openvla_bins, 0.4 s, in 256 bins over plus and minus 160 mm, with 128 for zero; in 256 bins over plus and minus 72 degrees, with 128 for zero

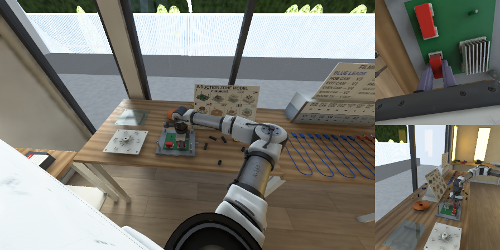R -32 116 745, 0 74 68, 7 -68 73, 19. Base. Camera 629, 0 -73 -68

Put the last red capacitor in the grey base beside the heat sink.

128 127 129 128 128 128 0 128 128 128
